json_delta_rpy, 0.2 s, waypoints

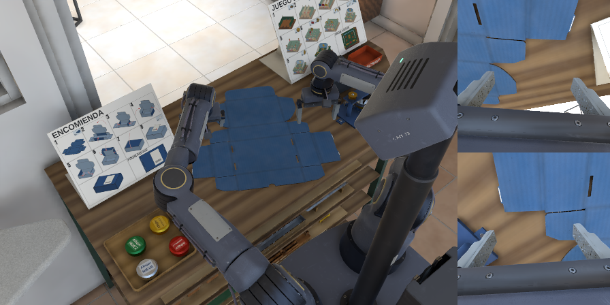R 516 -372 53, 0 0 -100, 48 88 0, 110. L 695 -35 85, 36 -19 -91, 48 88 1, 110. Base. Camera -222 480 1150, 55 -36 -76, -59 -81 -3

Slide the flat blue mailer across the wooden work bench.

{"right": {"position": {"x": 0.1, "y": -0.1, "z": -0.2}}, "left": {"position": {"x": 0.8, "y": -0.1, "z": 0.1}}, "base": {"forward": 0.1, "left": 0.0, "turn_left": 0.0}}
